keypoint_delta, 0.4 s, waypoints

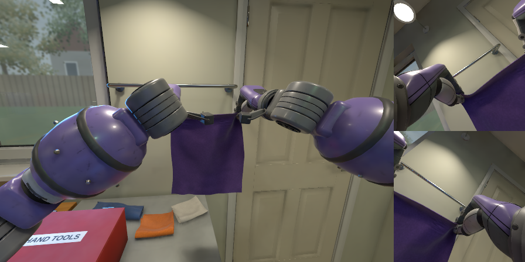R 132 41 470, -10 58 81, -7 -82 57, 0, tips 15 37 126, 23 49 125, 4 49 127, -13 47 122. L -68 40 446, -10 57 81, 6 82 -57, 0, tips 13 -37 125, 18 -51 126, 4 -47 126, -13 -47 121. Base. Head -6 12. Camera 1392, 0 21 98, 100 0 0

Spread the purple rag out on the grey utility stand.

Rt502525490i497490496m501491495r500500500 Lt505477491i501514495m501507496
